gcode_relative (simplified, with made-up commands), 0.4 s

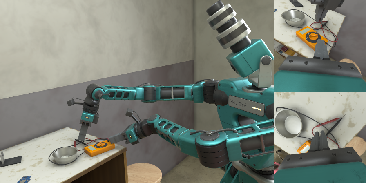R 620 -381 49, 35 -10 -93, -27 -96 0, 6. L 502 -307 40, 72 -58 -38, -63 -78 0, 0. Camera 717 588 439, -35 -91 -21, -93 36 -6

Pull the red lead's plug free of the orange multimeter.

T1 G91 G1 X16.6 Y-4.5 Z-25.7 A-0.2 B-1.0 C0.5 S0.0
T2 G91 G1 X0.0 Y0.0 Z0.0 A0.0 B0.0 C0.0 S0.4
